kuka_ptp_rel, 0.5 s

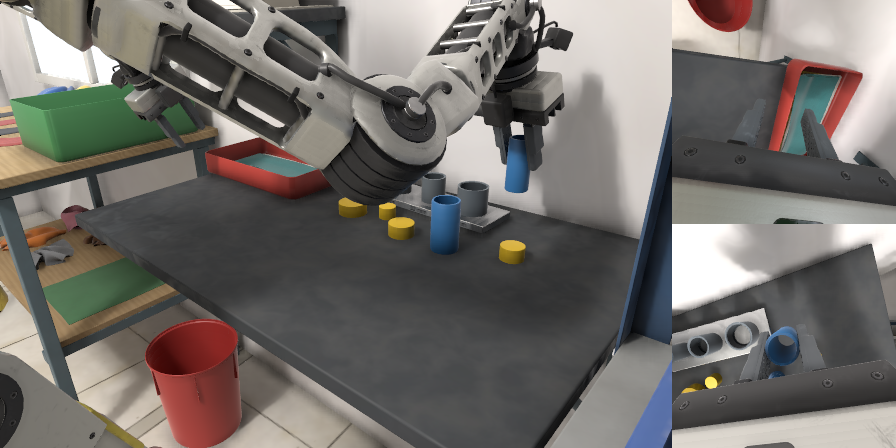R joints 29 47 -1 80 37 -90 17, 507 -517 123, 34 -16 -93, -41 -91 0, 31. L joints 100 29 -125 94 -111 42 -30, 549 110 106, 44 -15 -88, 83 -29 47, 45. Torso joints 403. Base. Camera -212 -583 335, 82 41 -41, 43 -90 -4

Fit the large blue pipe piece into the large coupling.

R: PTP_REL {A1 8.84, A2 -9.28, A3 -9.68, A4 -0.75, A5 -6.41, A6 -2.61, A7 5.07}
R: GRIP(20.9)
L: PTP_REL {A1 0.01, A2 -0.01, A3 0.00, A4 0.03, A5 -0.03, A6 0.03, A7 0.05}
